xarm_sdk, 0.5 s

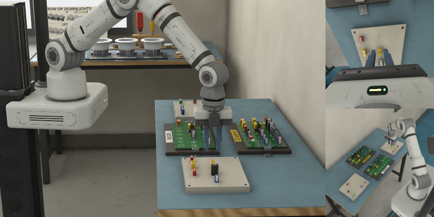R 609 -312 82, 0 0 -100, 99 16 0, 24. Base. Camera 670 -1866 680, -13 95 -29, 99 13 -1
arm.set_servo_cartesian([609.3, -311.7, 81.8, 179.8, -0.1, 98.9])
arm.set_gripper_position(188)
base.move(0.0, 0.0, 0.0)

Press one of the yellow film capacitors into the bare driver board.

arm.set_servo_cartesian([612.2, -330.3, 69.5, 180.2, 0.2, 98.9])
base.move(-0.1, 0.0, 0.0)
